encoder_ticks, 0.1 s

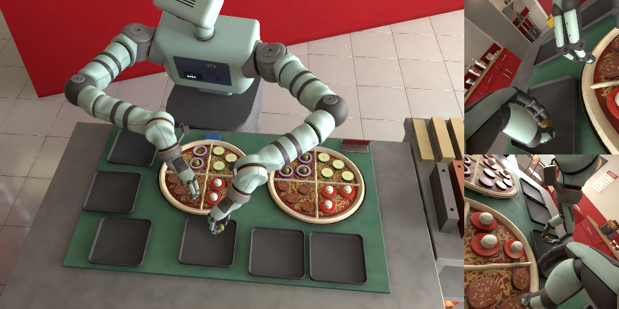R joints 109 39 -76 94 94 -67 53, 571 71 74, 0 0 -100, 65 76 0, 49, tips 13 9 105, 18 70 106, 4 70 105. L joints 102 69 -83 91 108 -52 21, 653 187 47, 0 0 -100, -79 62 0, 13, tips 13 -27 104, 18 -52 105, 3 -52 105. Torso joints 114. Base. Camera 1321 387 1140, -64 -16 -75, -23 97 -1
3284,2493,1188,3113,3115,1289,2646,49,13,9,105,18,70,106,4,70,105,3207,2834,1106,3082,3273,1453,2289,13,13,-27,104,18,-52,105,3,-52,105,114,0,0,2048

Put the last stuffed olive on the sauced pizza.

3297,2549,1209,3136,3172,1268,2614,52,13,7,105,18,71,106,4,72,105,3218,2862,1129,3144,3318,1426,2248,0,13,-31,104,18,-49,105,3,-50,105,114,0,0,2048
